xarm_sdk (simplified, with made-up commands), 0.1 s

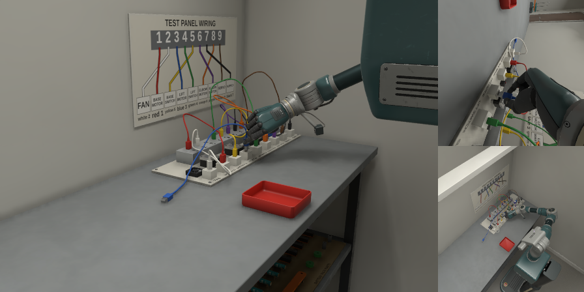R 535 -374 66, 76 3 -65, 1 100 6, 4, tips 15 33 124, 16 59 125, 6 45 62, -10 43 56, -22 42 51. Base. Camera -36 701 399, 51 -81 -28, -84 -53 1
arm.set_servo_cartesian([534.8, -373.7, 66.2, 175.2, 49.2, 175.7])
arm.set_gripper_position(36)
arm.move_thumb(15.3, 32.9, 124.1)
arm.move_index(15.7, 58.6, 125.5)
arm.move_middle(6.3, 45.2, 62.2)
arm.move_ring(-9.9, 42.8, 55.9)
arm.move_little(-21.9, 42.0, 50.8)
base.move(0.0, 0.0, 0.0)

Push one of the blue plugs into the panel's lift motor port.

arm.set_servo_cartesian([534.5, -372.8, 60.6, 175.6, 49.4, 176.1])
arm.set_gripper_position(0)
arm.move_thumb(16.4, 45.7, 120.1)
arm.move_index(17.6, 45.8, 120.9)
arm.move_middle(6.2, 44.6, 62.8)
arm.move_ring(-10.0, 43.0, 55.8)
arm.move_little(-21.5, 42.1, 50.7)
base.move(-0.1, -0.1, 0.0)
